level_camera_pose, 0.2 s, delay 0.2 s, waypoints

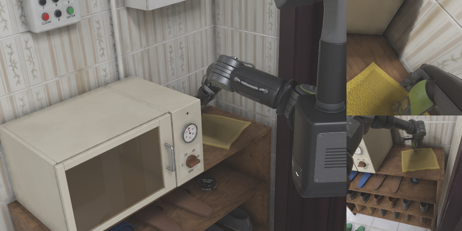R 9 819 1608, 0 100 0, -87 0 49, 36, tips 16 24 114, 25 76 114, 6 77 114, -11 77 111, -28 75 99. Camera 1081, -3 44 90, 100 7 0
R502705652500600500413500549036t500500500i500500500m500500500r500500500l500500500

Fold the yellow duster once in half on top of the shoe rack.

R502706652500600500413500550036i500501500l500502500
